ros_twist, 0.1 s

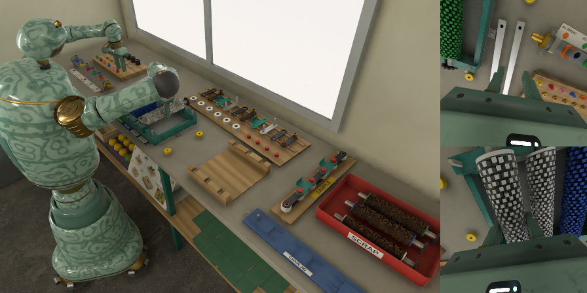R 471 -134 79, 0 0 -100, 0 100 0, 47. L 509 317 132, -1 0 -100, -17 99 0, 38. Base. Camera -122 -1181 888, 50 56 -66, 74 -68 -2

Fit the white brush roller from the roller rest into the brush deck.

right_twist: {linear: {x: -0.008, y: -0.006, z: -0.030}, angular: {x: 0.00, y: 0.00, z: 0.00}}
right_gripper: {position: 0.030}
left_twist: {linear: {x: 0.000, y: 0.000, z: 0.000}, angular: {x: 0.00, y: 0.00, z: 0.00}}
left_gripper: {position: 0.038}
cmd_vel: {linear: {x: 0.000, y: 0.000}, angular: {z: 0.00}}
